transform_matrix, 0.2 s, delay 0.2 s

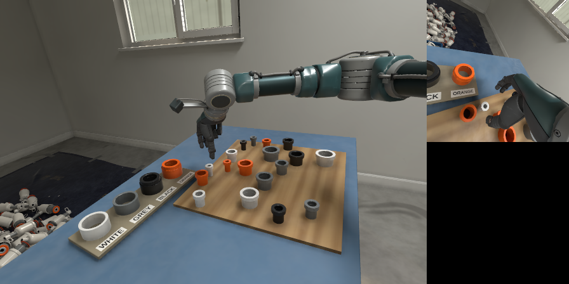R 560 -509 99, 1 -1 -100, 50 -87 1, 65, tips 15 7 124, 24 87 125, 6 87 125, -10 40 66, -21 39 59. Base. Camera 376 124 406, 23 -89 -40, -97 -22 -9
matrix: 0.866 0.500 0.007 0.560 0.500 -0.866 -0.010 -0.509 0.001 0.012 -1.000 0.099; gripper: 0.065; thumb: 0.015 0.007 0.124; index: 0.024 0.087 0.125; middle: 0.006 0.087 0.125; ring: -0.010 0.040 0.066; little: -0.021 0.039 0.059
base: 0.000 0.000 0.000

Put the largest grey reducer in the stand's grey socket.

matrix: 0.838 0.546 0.006 0.469 0.546 -0.838 0.000 -0.567 0.005 0.004 -1.000 0.100; little: -0.021 0.040 0.059
